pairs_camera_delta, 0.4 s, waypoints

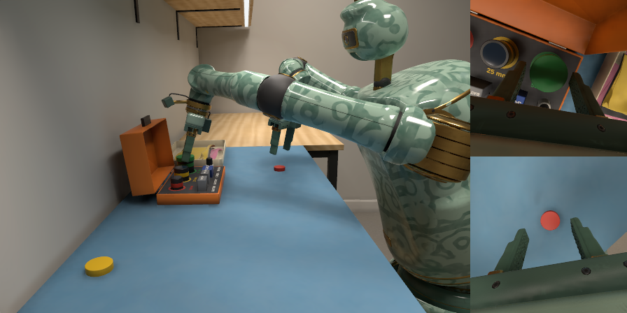R 137 -26 1062, -13 92 37, 67 -19 72, 60. L -138 -6 988, -26 94 20, -11 -23 97, 62. Base. Camera 1087, -3 -97 -24

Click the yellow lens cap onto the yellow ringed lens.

R: position x=+0 y=+0 z=+0 | L: position x=+7 y=-31 z=-13 rotation rx=+0.0 ry=-0.5 rz=-0.2 | base forward=+0 left=+0 turn_left=+0.0
